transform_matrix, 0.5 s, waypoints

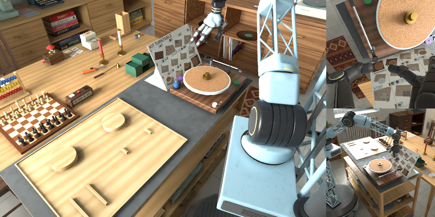R 389 -767 1066, 5 4 -100, 66 75 6, 37, tips 0 -31 158, 30 125 157, 0 29 160, -30 124 157. Base. Camera 215 576 1709, 26 -70 -67, -94 -34 -1
matrix: -0.752 0.657 0.048 0.389 0.659 0.751 0.042 -0.767 -0.009 0.063 -0.998 1.066; gripper: 0.037; thumb: 0.000 -0.031 0.158; index: 0.030 0.125 0.157; middle: 0.000 0.029 0.160; ring: -0.030 0.124 0.157
base: 0.000 0.000 0.000

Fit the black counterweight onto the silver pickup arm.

matrix: -0.752 0.658 0.042 0.387 0.659 0.750 0.047 -0.761 -0.001 0.063 -0.998 1.074; thumb: 0.000 -0.032 0.158
